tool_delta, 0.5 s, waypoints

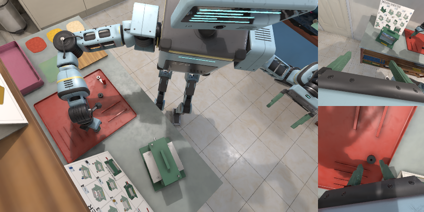R -271 880 253, 1 100 1, 94 0 -35, 48. L 565 595 242, -58 62 -52, -68 -1 74, 110. Base. Camera 947, 8 91 40, 100 -9 0

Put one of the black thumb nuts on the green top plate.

R501501545501499499500 L500500500
